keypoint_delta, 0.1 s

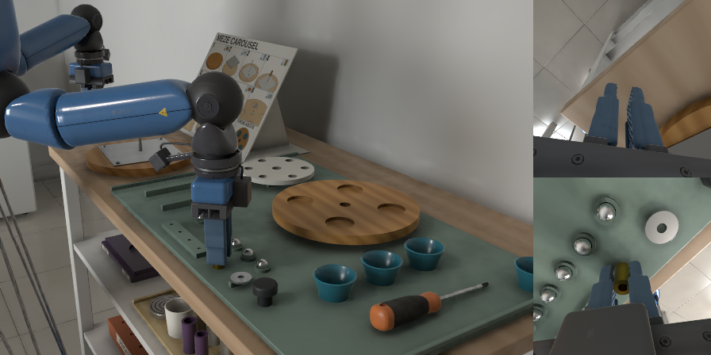R -68 397 789, 0 100 0, -17 0 -99, 17. L -430 357 1486, 0 100 0, 94 0 -34, 14. Base. Camera 429, 0 34 94, 100 0 0

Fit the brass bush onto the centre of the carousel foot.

R499488500497501484503501517 L500500500 B500500500
